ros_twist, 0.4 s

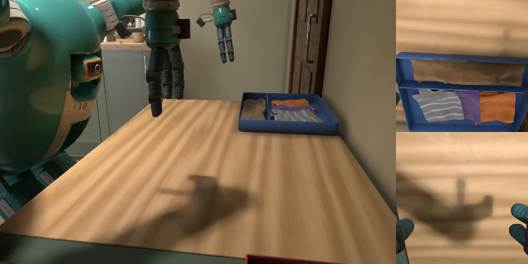R 446 -285 183, 1 0 -100, -1 100 0, 99, tips 0 -59 146, 12 58 147, -12 57 147. L 511 252 204, 20 0 -98, -1 100 0, 126, tips 0 74 146, 12 -73 147, -12 -73 147. Base. Camera 605 -845 318, -17 93 -32, 98 18 -1

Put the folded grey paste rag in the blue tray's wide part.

finished: true
